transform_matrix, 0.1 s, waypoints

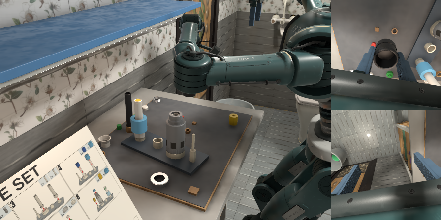R 309 -298 1191, 0 0 -100, 0 100 0, 110. L 427 123 1031, 0 -1 -100, 15 99 -1, 43. Base. Camera 67 1016 1427, 40 -79 -46, -89 -45 -1
right matrix: -1.000 0.000 0.000 0.309 0.000 1.000 0.001 -0.298 0.000 0.001 -1.000 1.191; gripper: 0.110
left matrix: -0.989 0.148 0.001 0.427 0.148 0.989 -0.008 0.123 -0.002 -0.008 -1.000 1.031; gripper: 0.043
base: 0.000 0.000 0.000

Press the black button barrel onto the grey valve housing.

right matrix: -1.000 0.000 0.000 0.309 0.000 1.000 0.000 -0.297 0.000 0.000 -1.000 1.190
left matrix: -0.989 0.147 -0.003 0.406 0.147 0.989 -0.003 0.238 0.003 -0.004 -1.000 1.055; gripper: 0.033
